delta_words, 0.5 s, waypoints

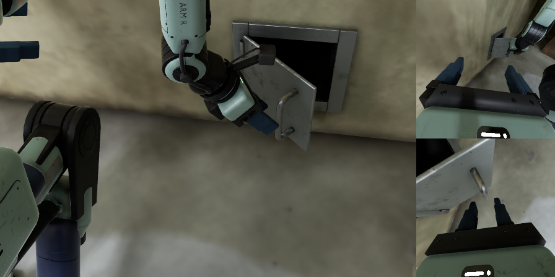R 45 712 580, 53 84 14, 32 -5 -95, 39. L -331 534 639, 87 34 36, 36 5 -93, 94. Camera 924, -6 80 60, 100 7 0

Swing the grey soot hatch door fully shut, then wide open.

R right 21 down 13 away 5 tipaway 4 ccw 1 tipright 4 close 13 L left 49 up 11 away 9 tipaway 0
